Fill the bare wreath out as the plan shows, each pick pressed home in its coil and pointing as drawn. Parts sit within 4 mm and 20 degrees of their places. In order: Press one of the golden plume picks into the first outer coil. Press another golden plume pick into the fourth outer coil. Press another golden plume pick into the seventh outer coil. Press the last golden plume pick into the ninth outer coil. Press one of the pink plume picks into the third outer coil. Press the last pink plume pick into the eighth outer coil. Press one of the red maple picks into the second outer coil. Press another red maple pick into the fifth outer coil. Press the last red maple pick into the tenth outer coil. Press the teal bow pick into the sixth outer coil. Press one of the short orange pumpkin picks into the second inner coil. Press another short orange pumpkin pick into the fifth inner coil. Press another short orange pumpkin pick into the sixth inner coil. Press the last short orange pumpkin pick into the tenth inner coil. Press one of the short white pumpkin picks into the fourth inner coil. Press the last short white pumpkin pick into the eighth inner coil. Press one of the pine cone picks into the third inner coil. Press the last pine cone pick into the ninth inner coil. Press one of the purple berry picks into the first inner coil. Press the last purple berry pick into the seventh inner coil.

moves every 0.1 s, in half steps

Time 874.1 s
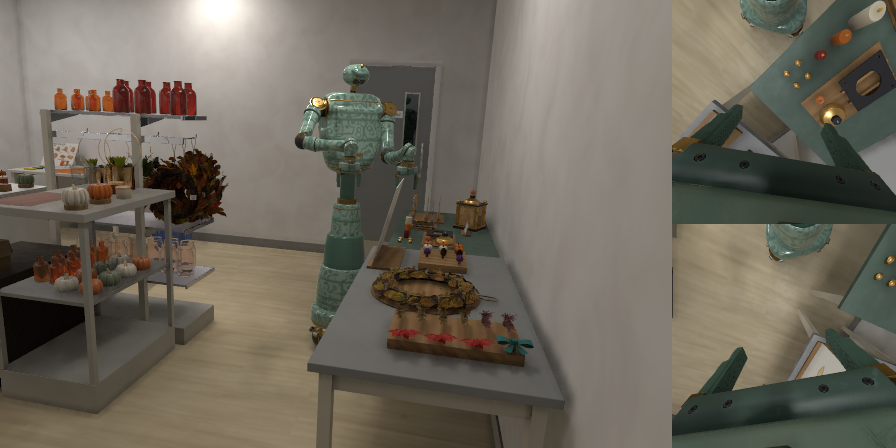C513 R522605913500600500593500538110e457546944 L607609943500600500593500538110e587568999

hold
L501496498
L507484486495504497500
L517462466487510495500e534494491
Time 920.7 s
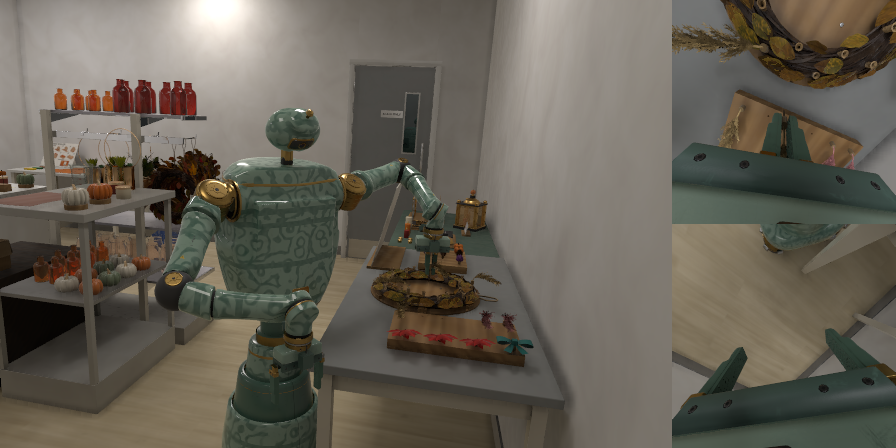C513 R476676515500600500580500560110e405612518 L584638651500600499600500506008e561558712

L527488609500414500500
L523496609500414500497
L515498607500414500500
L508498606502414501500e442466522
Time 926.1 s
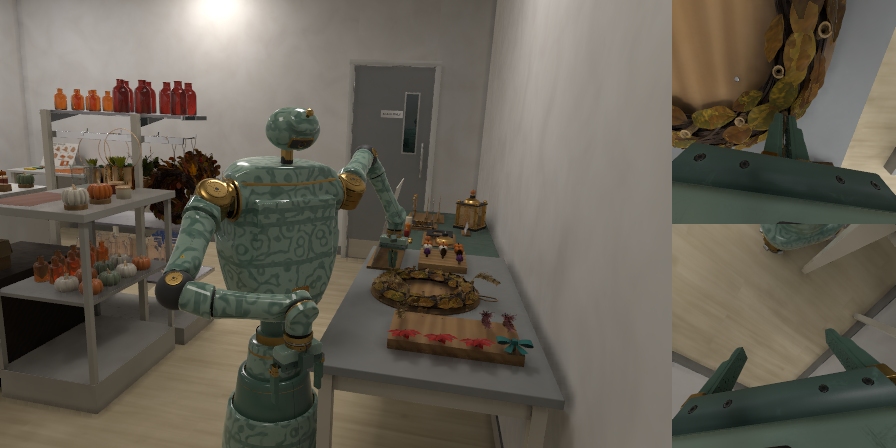C513 R476676515500600500580500560110e405612518 L564663741500600500408500538006e527547728

hold
hold
L500498500500500500520
hold
hold
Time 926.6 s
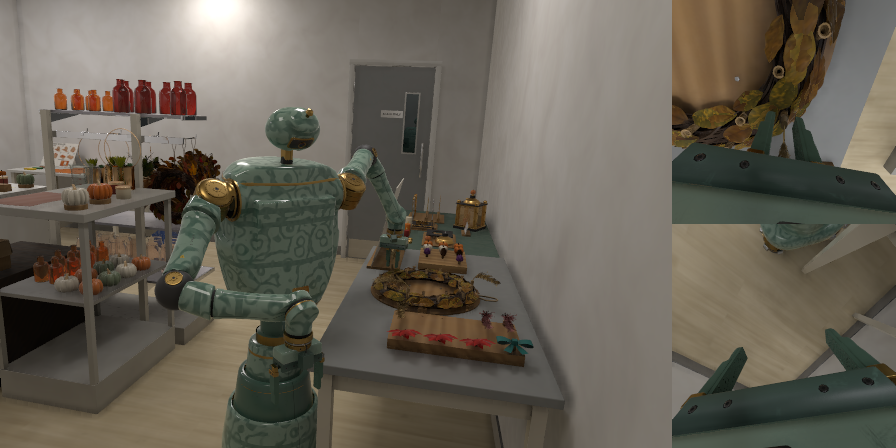C513 R476676515500600500580500560110e405612518 L564663741500600500408500538026e528547728

hold
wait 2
L500466500
L505434496500504500500
L532416474501522498500
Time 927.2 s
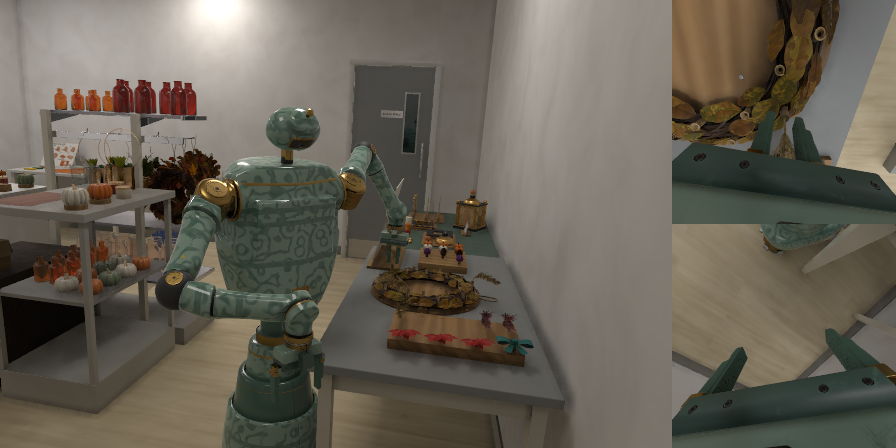C513 R477676515500600500580500560110e405612518 L565656741500600500408500539026e525542727

L562420449501542498500
L588444426504562497500
L600470412504576497504
L595488403503584495500
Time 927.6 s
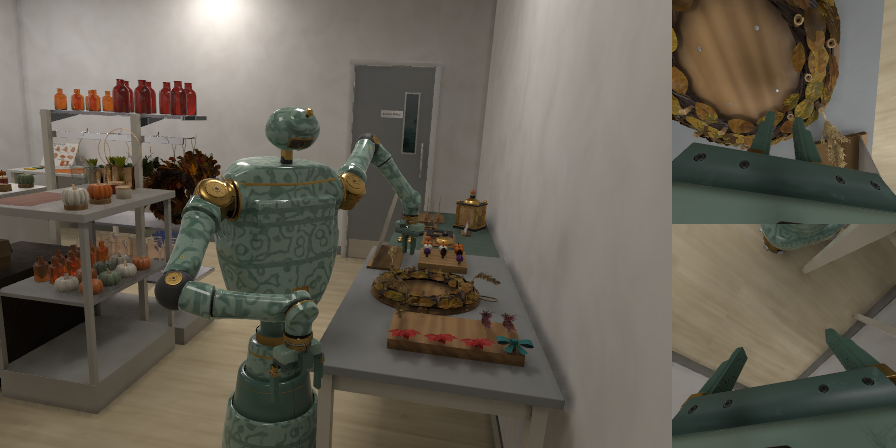C513 R476676515500600500580500560110e405612518 L581644728503600502431500573030e531536722

L584496404503584495500e542524497
L571500402502586492500
L560500401502586492500
L546500402499584493500
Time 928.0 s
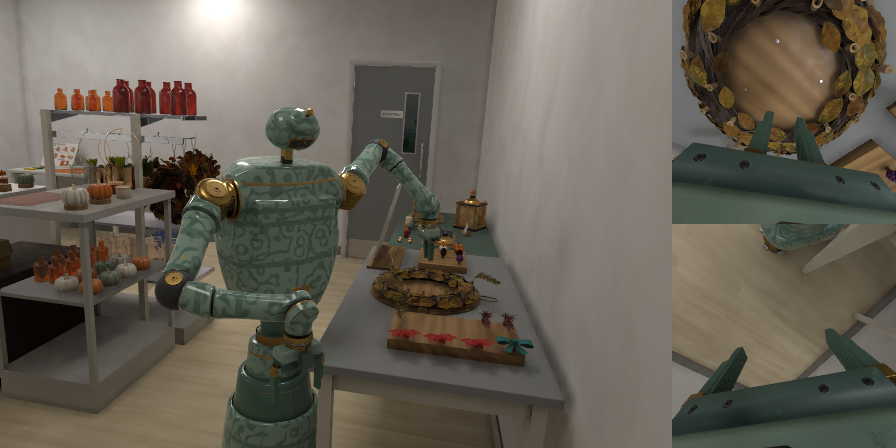C513 R476676515500600500580500560110e405612518 L596644708508600501486500599030e539541721

L533500402499584493500
L518500404497584492500e519532503
L505498403497584494500e516532504
L491498403497584494500e514528503
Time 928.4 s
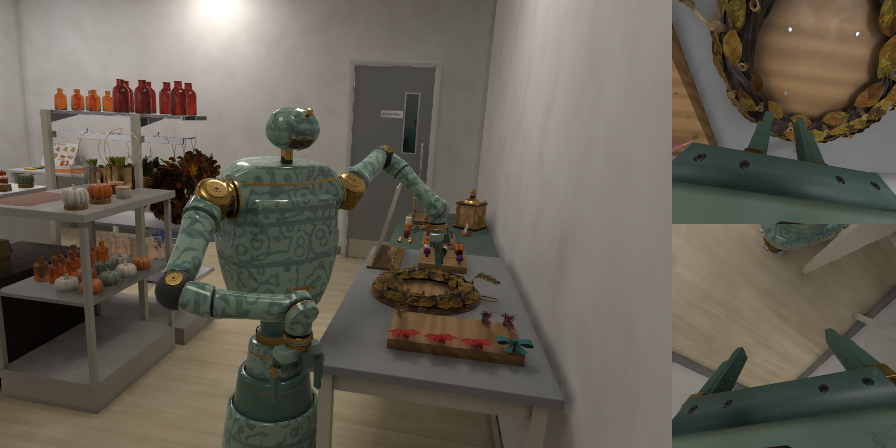C513 R476676515500600500580500560110e405612518 L601643687511599493546501589030e544547721

L478500403496584495500e516524499
L463500402493584496500e514524498
L450498404493582496500e515524497
L436498406493582496500e515520497
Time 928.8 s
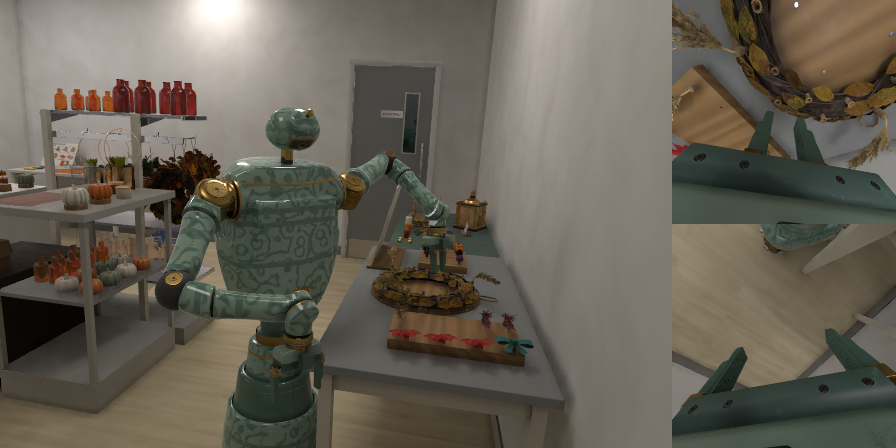C513 R476676515500600500580500560110e405612518 L594643667508598484589500546030e547552721

L423500406492584498500e519520494
L408504407493584501500e527522487
L400510410493582501500e538526479
L396528417493576501500e551530470
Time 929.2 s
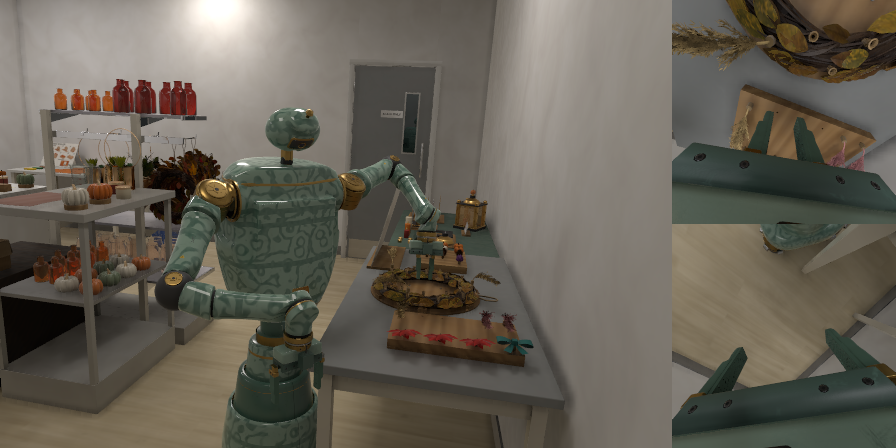C513 R476676515500600500580500560110e405612518 L576644647497597478599500487030e553557718

L400548428494566503500e561542460
L427560453496544503500
L463560476499522502500
L486538493499508502500
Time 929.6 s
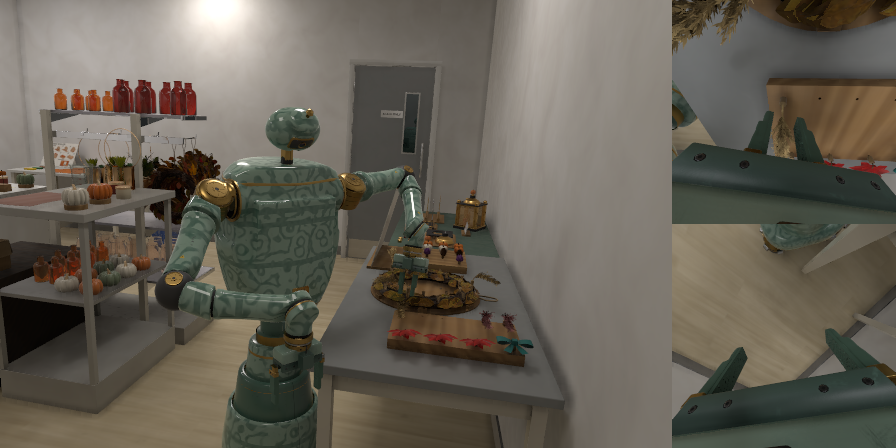C513 R477676515500600500580500560110e405612518 L561656636488597478589500454030e564565710

hold
hold
L499498502
L498502499
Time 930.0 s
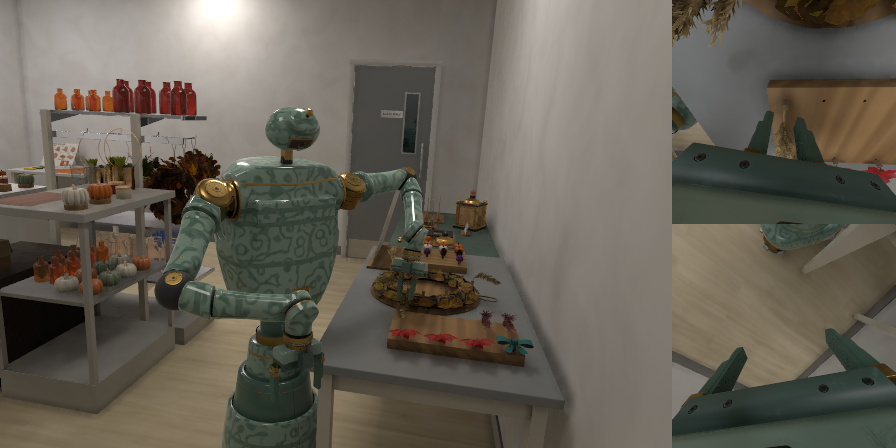C513 R476676515500600500580500560110e405612518 L561658636488597478588501453030e565566710

L496520498
L497538496498498499500
L496544495
L497540496
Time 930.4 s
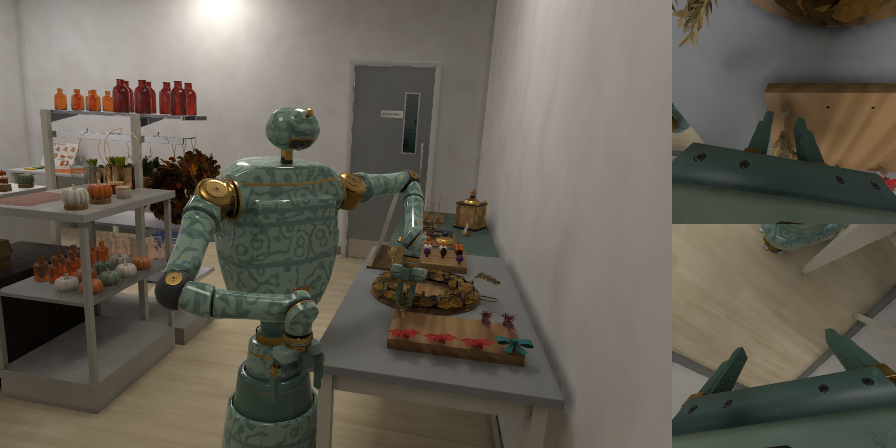C513 R476676515500600500580500560110e405612518 L560664635488597477589500454030e568568707

L497530496
L498520499
L498508499
hold
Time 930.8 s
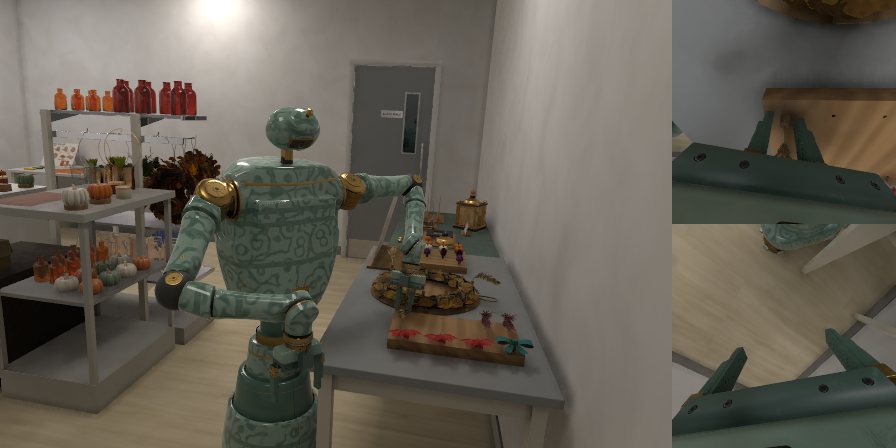C513 R476676515500600500580500560110e405612518 L560669635488597477589500454030e570571704

hold
hold
L500500500500500500494
hold
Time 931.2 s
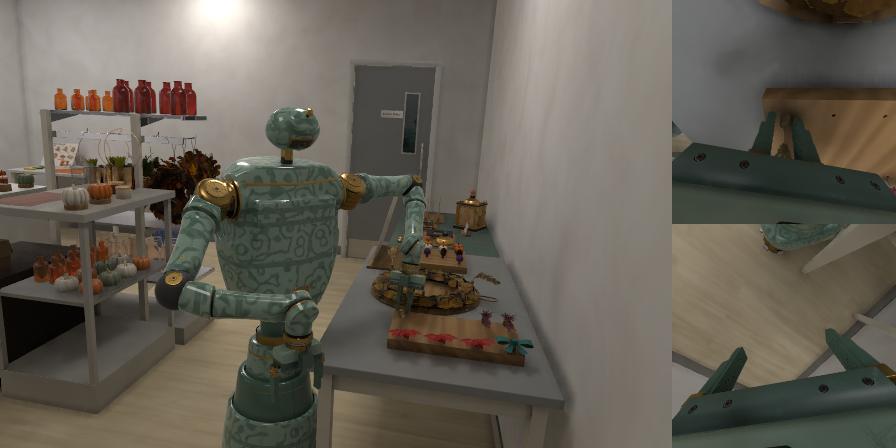C513 R476676515500600500580500560110e405612518 L560669635488597477589500454024e570571704

L500500500500500500494
hold
L499498502501500498494
hold
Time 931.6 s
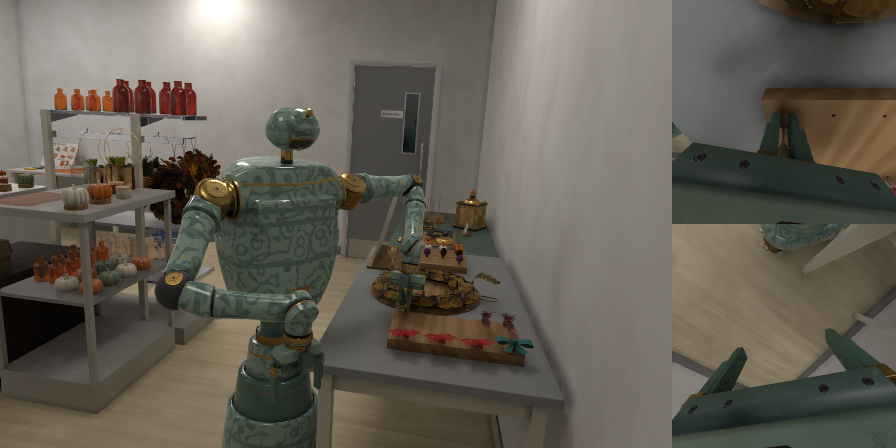C513 R476676515500600500580500560110e405612518 L560669635489597477589499454012e570571704

L500500500500500500497
L500500500
L500482500500500500496
L500450500
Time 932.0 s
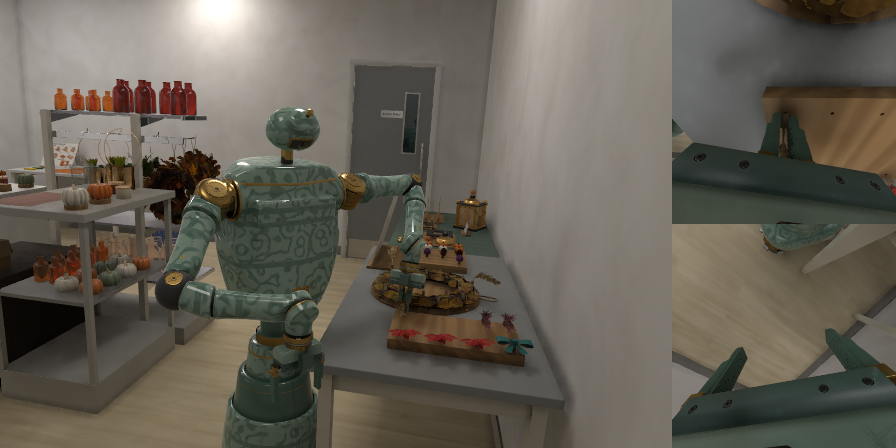C513 R477676515500600500580500560110e405612518 L560666635489597477589500454011e570570705

L504416502500498500504
L512388508500494500500e449456550
L533386524500484500504
L565402545500468500500
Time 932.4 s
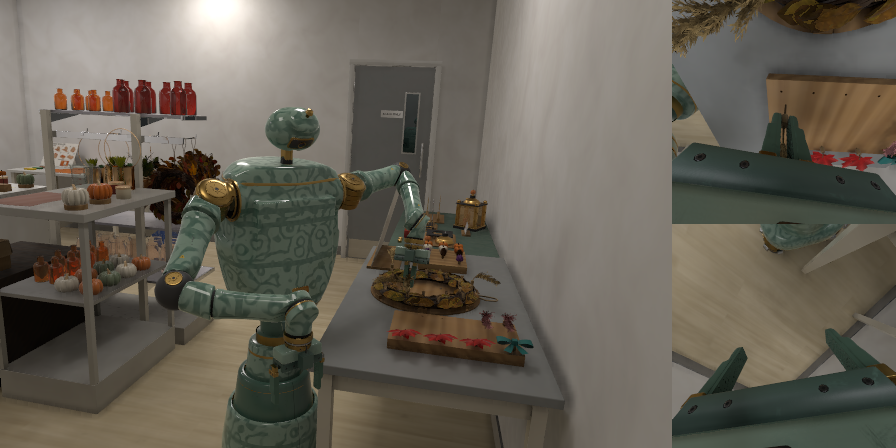C513 R476676515500600500580500560110e405612518 L565645638491597476592499461009e560562714

L591432567499454502500
L604458583499446502504e435470538
L605480593500440500500e446482531
L601492600501438498500e460488520
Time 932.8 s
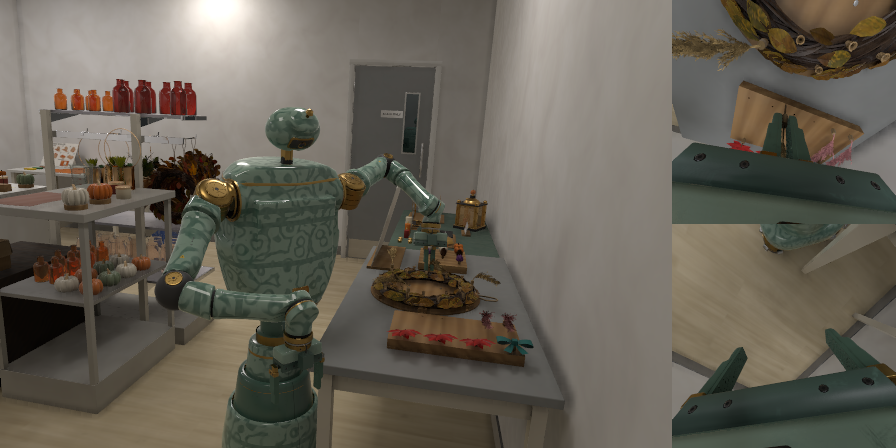C513 R476676515500600500580500560110e405612518 L585637656500596474600500500008e547555722

L595498608501438498504e468488515
L587500615501436498500e471490512
L580500620501436498500e475492509
L573500625501434498504e480494508
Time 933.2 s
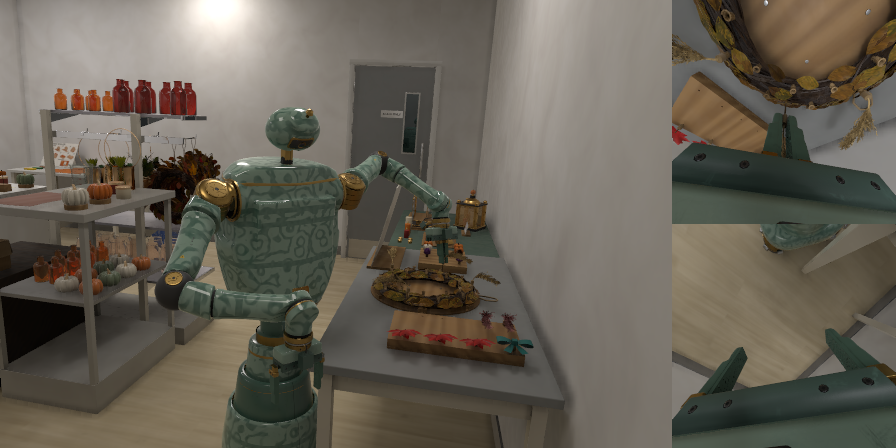C513 R476676515500600500580500560110e405612518 L603637679511596476590500544007e541553725

L562500629503436499500e486496506
L553498633503436499500
L545500636501436498500
L536500640501436498500
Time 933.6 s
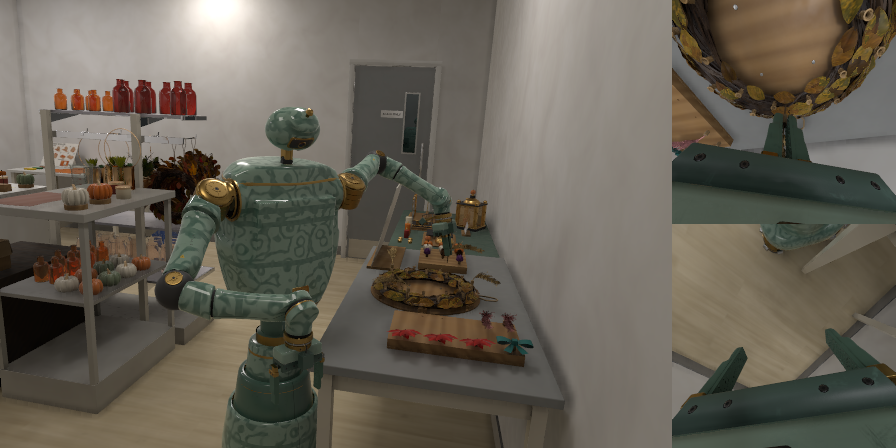C513 R476676515500600500580500560110e405612518 L614637707521596483560501580006e538552726

L526502642502438501504
L519504642502438501500
L512520634503444499500
L504548623503450499500
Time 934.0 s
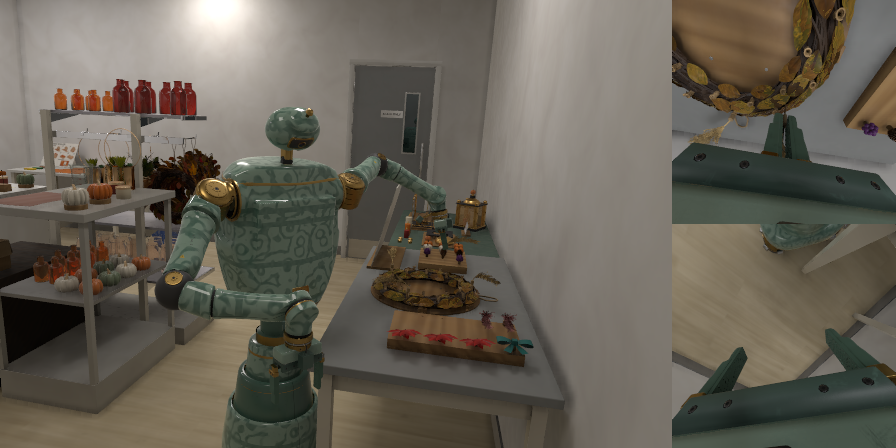C513 R476676515500600500580500560110e405612518 L617640735525597493522501597006e539555726

L500568595502462501500
L499570554502478501500
L501554521503492499500
L500526504
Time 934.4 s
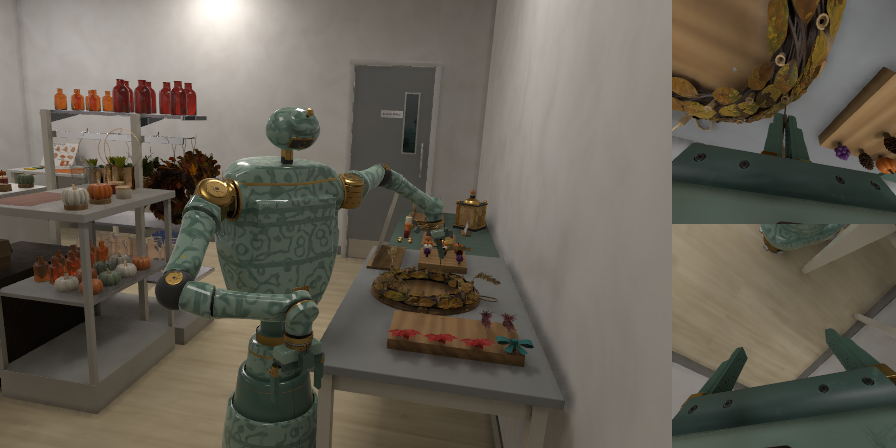C513 R477676515500600500580500560110e405612518 L617653746526596497508501600006e543564726

L498506499
hold
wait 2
L500500500
L503504499
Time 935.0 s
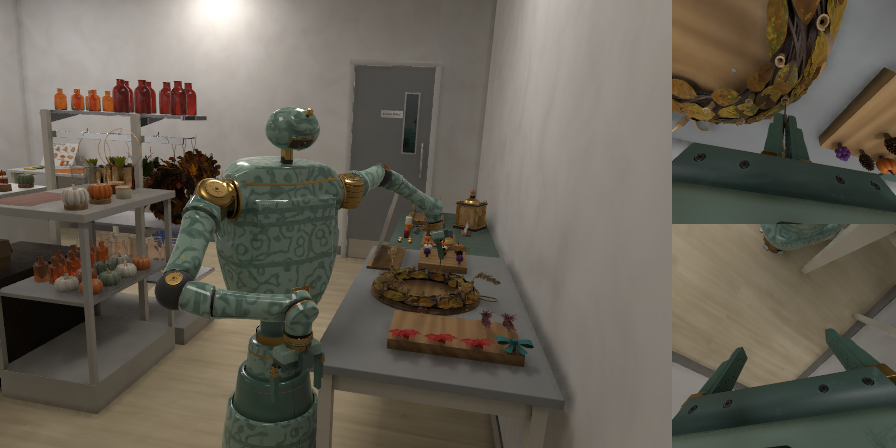C513 R476676515500600500580500560110e405612518 L617653745526597498508500600006e543564726

L504508497
L504510497
L503510499
L500510500500498500500
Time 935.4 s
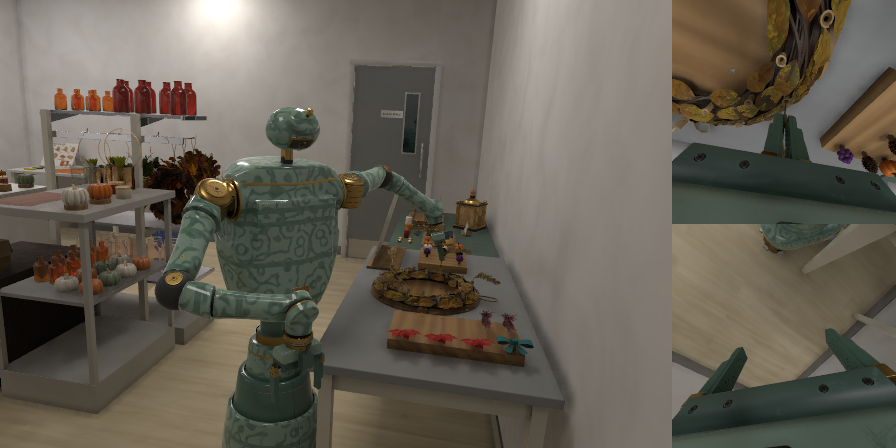C513 R476676515500600500580500560110e405612518 L618655745526597497509500600006e544566725

L500510500
L500512500500500500500
L500512500
L500510500
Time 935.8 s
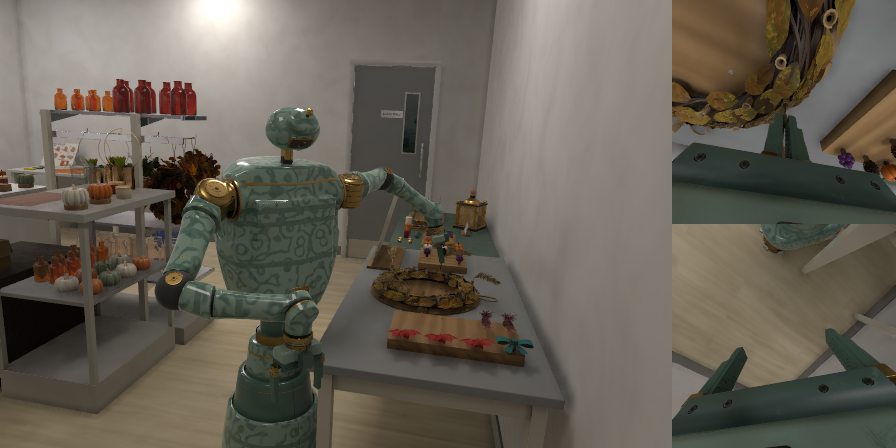C513 R476676515500600500580500560110e405612518 L618657745526597498508500600006e545568725

L500510500
L500512500
L500512500
L499510502
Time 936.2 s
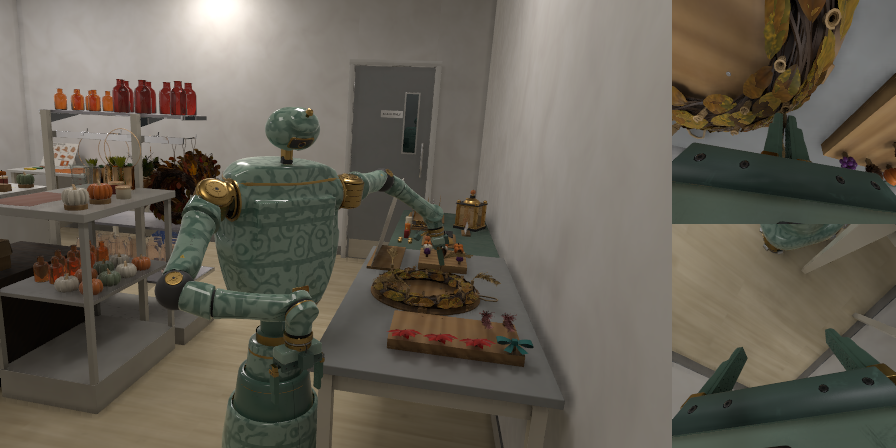C513 R476676515500600500580500560110e405612518 L618660745526597498508500600006e546569725

L499510502
L500512500
L500512500
L500510500
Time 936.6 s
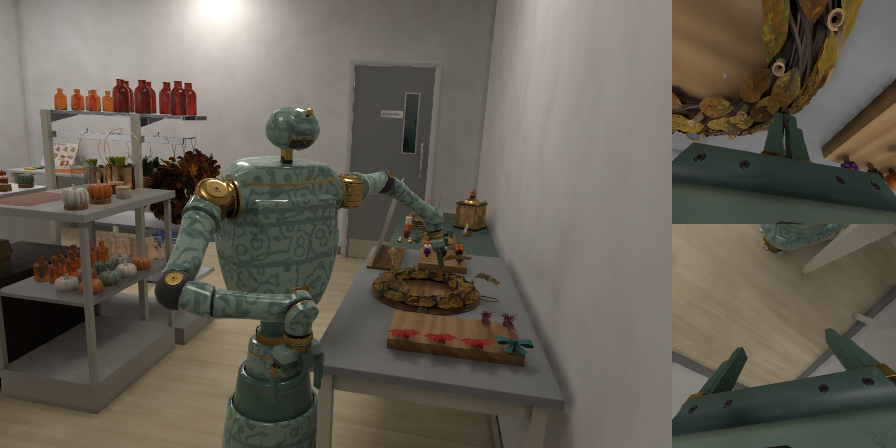C513 R476676515500600500580500560110e405612518 L618662745526597498508500600006e546571725

L498512499
L500514500
L500518500
L500522500
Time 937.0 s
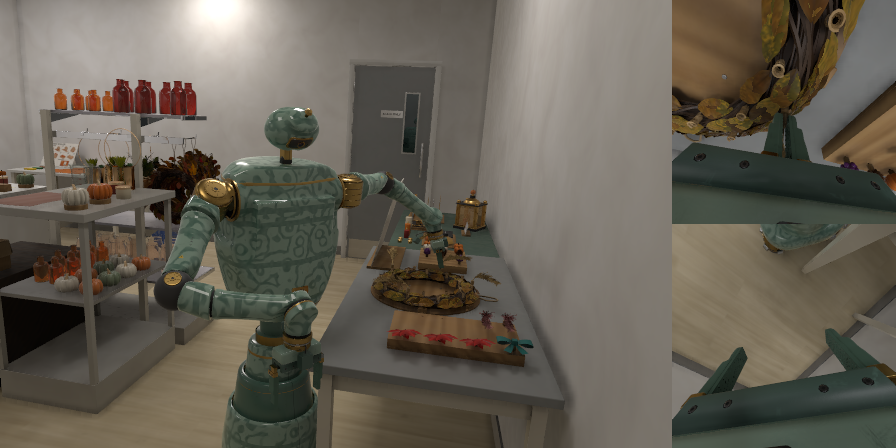C513 R476676515500600500580500560110e405612518 L618663745527596498508500600006e546572725

L502502501
hold
hold
L498502499
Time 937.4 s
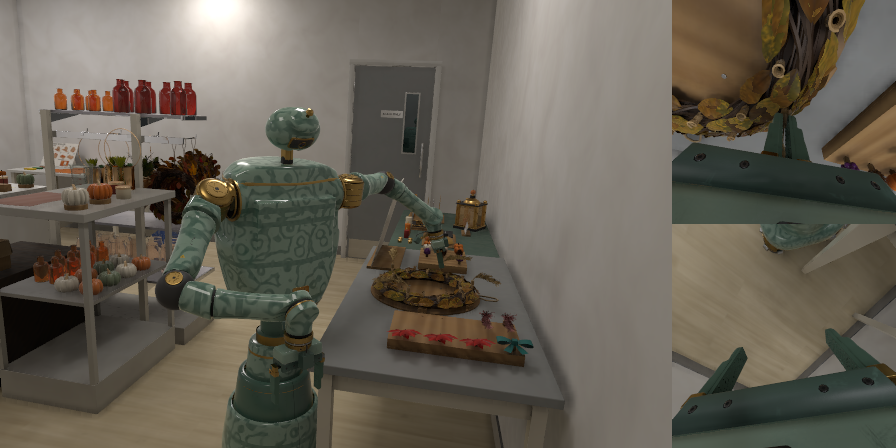C513 R476676515500600500580500560110e405612518 L618663745526596497508500600006e546572725

hold
hold
L498498499
L498496499
hold
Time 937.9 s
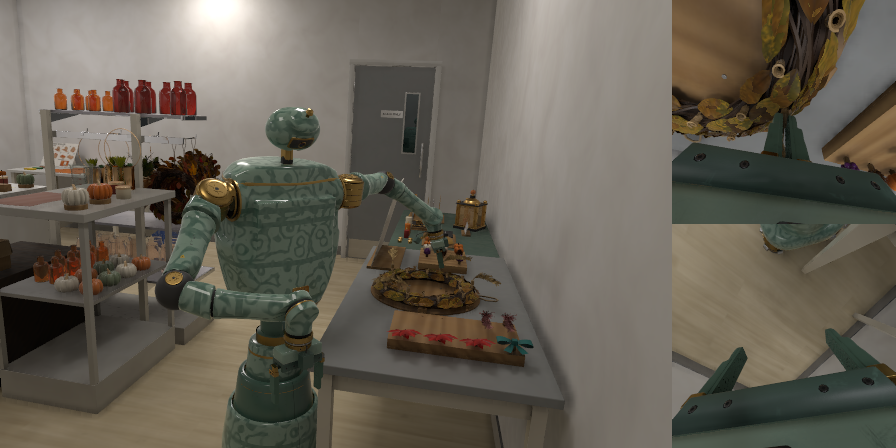C513 R477676515500600500580500560110e405612518 L618663745526596497508500600006e546571725

hold
L498496499500500500520
hold
hold
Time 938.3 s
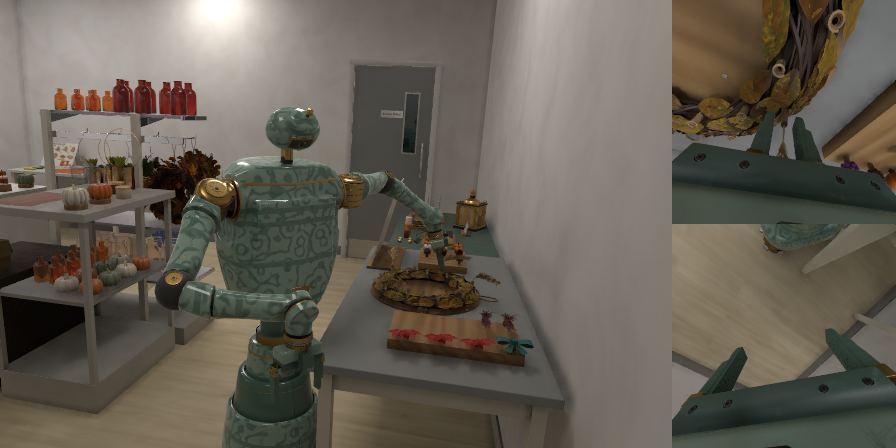C513 R476676515500600500580500560110e405612518 L618662745526596498508500600026e546571725

hold
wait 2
L491468500
L487434495500502500500
L493412465500514500500
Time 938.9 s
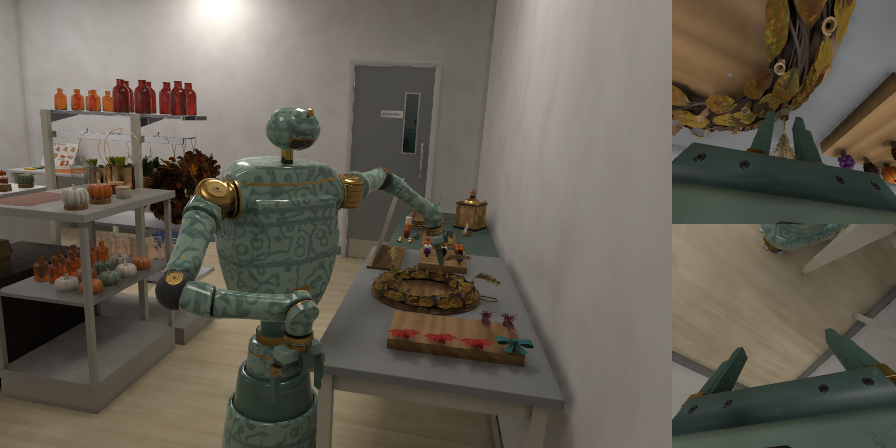C513 R477676515500600500580500560110e405612518 L617656745526597498509500600026e543566726

L510414424499528502500
L525442387499542502500
L530474364497552501504
L530494355498556499500
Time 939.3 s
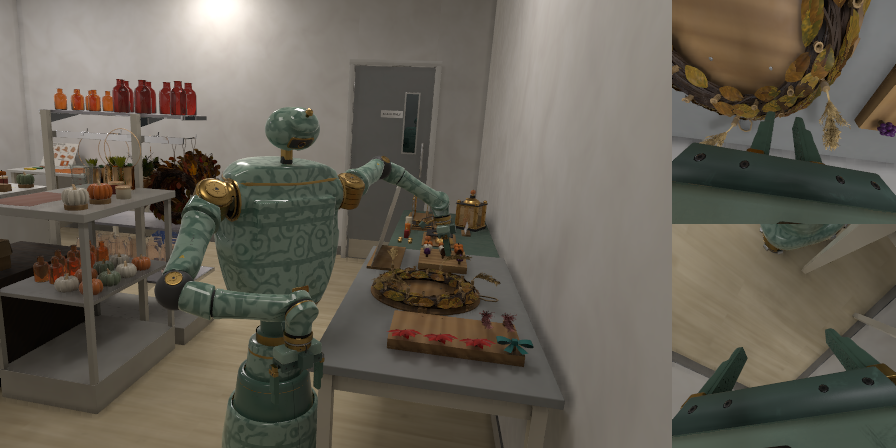C513 R476676515500600500580500560110e405612518 L620643724524597491535500594030e543557725

L527500356500556500500
L526500354499556502500
L528500355497554501500
L528500355498554499500
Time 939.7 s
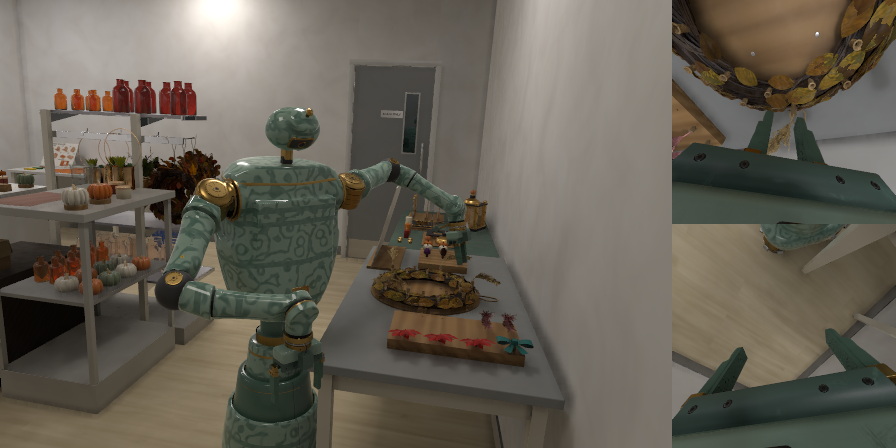C513 R476676515500600500580500560110e405612518 L626643694518597482569501572030e553559720

L527500356498554499500
L526500358500556500500
L526500358500554500500
L526500358500554500500
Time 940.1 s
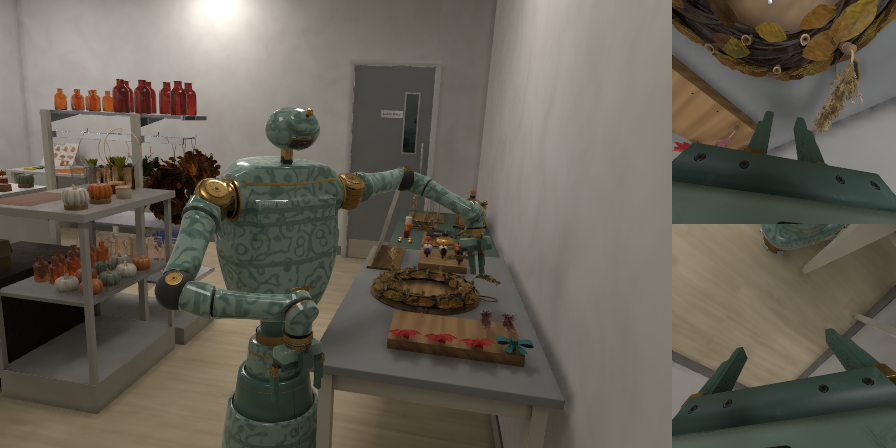C513 R476676515500600500580500560110e405612518 L632643664510597476592500540030e566566709

L526500358498554499500
L525500360498554499500
L526504363498554499500
L524524371500550500500e552542378
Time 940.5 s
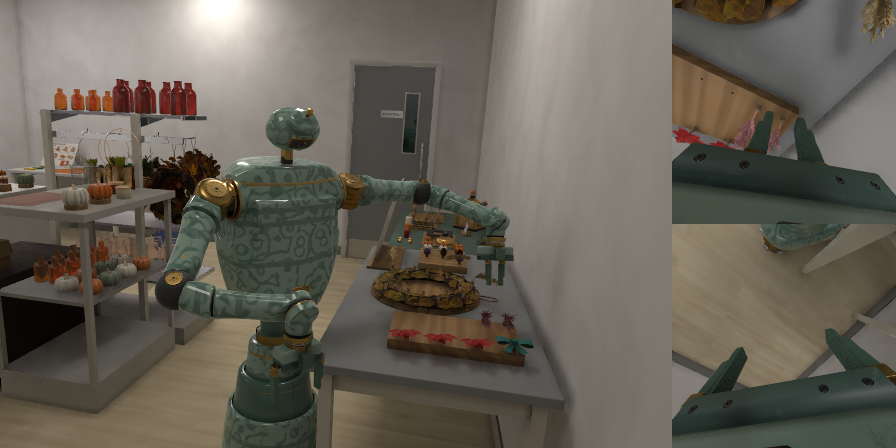C513 R476676515500600500580500560110e405612518 L637644635500596474600501501030e579576689

L520548387500544500500
L514562426499530497500
L506568467499514497500
L503544495
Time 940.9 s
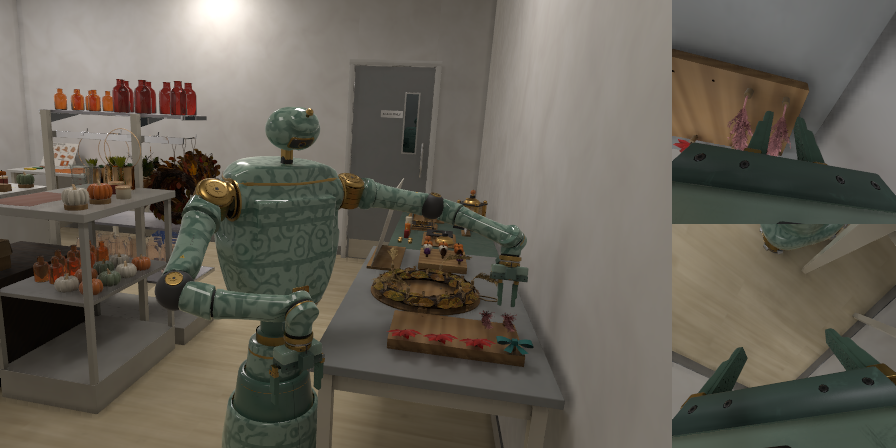C513 R477676515500600500580500560110e405612518 L640655618493596474597501478030e584584669

hold
hold
hold
L499520497
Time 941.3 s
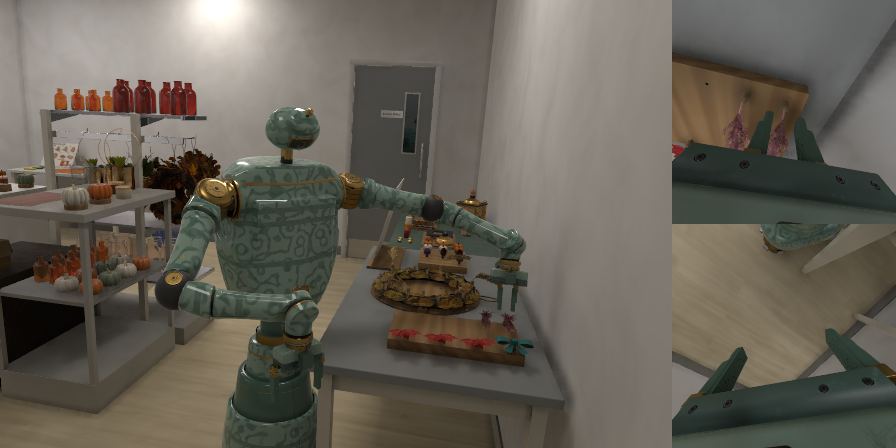C513 R476676515500600500580500560110e405612518 L640657618494596474598500478030e584585669

L499538493
L497546492
L499540493
L497530496
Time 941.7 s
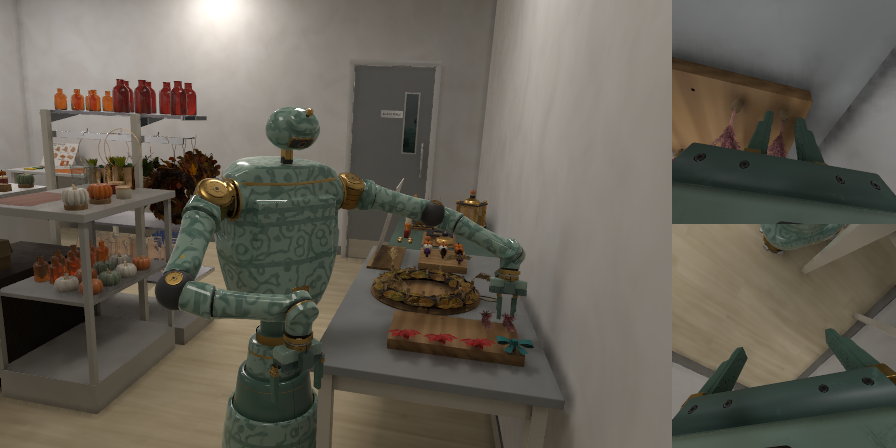C513 R477676515500600500580500560110e405612518 L640666616494596474598500478030e584590664

L499518497
L499510502
hold
hold
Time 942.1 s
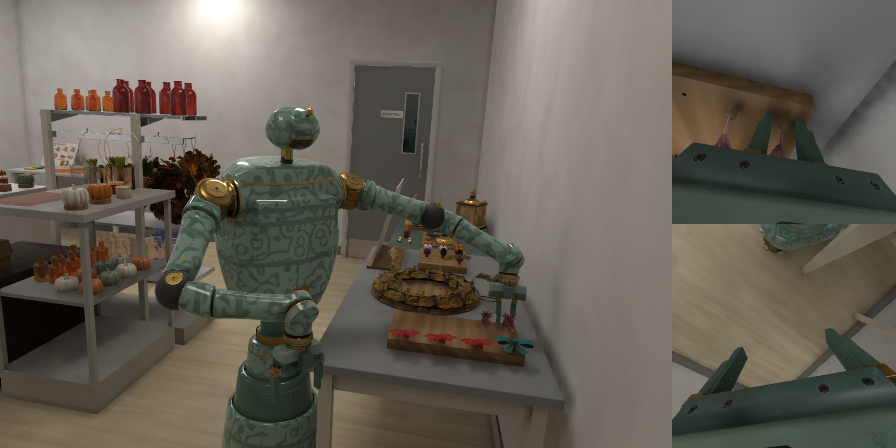C513 R476676515500600500580500560110e405612518 L640669616494596474598500478030e584591663

hold
L500498500500500500494
hold
L498498499500500500494
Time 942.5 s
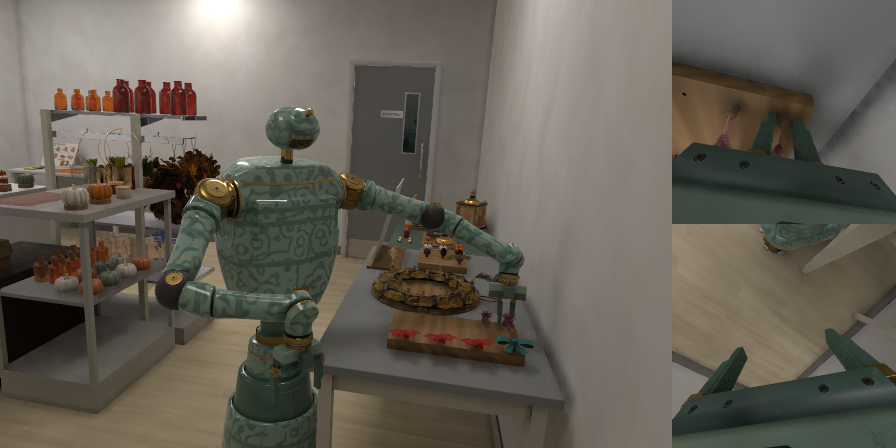C513 R476676515500600500580500560110e405612518 L640669616494596474598500478017e584591663

hold
L500498500500500500494
hold
L500500500500500500497
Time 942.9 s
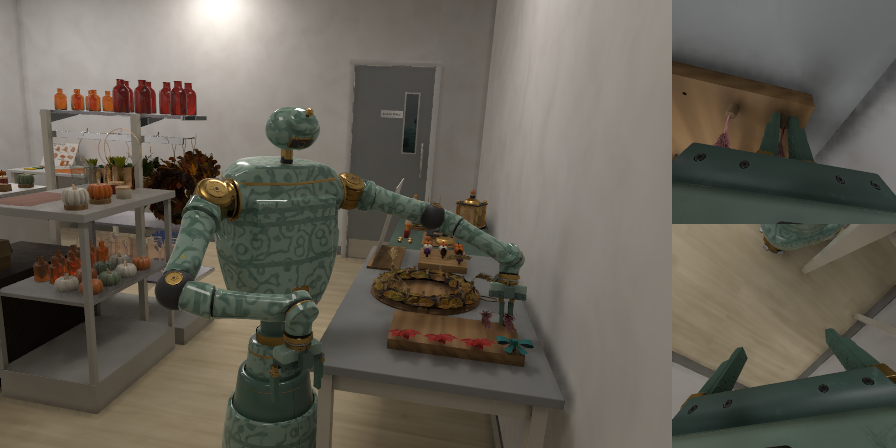C513 R476676515500600500580500560110e405612518 L640669616494596474598500478012e584591663

hold
L499484502500500500496
L500456500
L499420502500502500497
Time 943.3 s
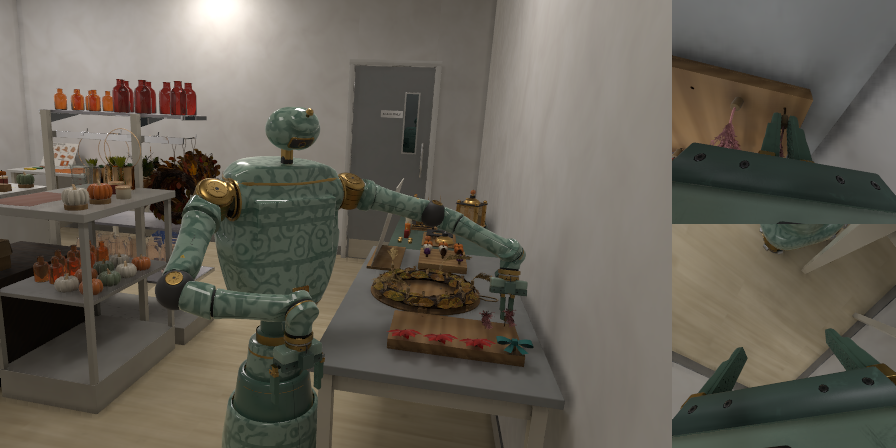C513 R477676515500600500580500560110e405612518 L640663616494596474598500478010e584589665

L495392506500502500497
L479386523500508500497
L456398547500516500497
L434422572500524500500
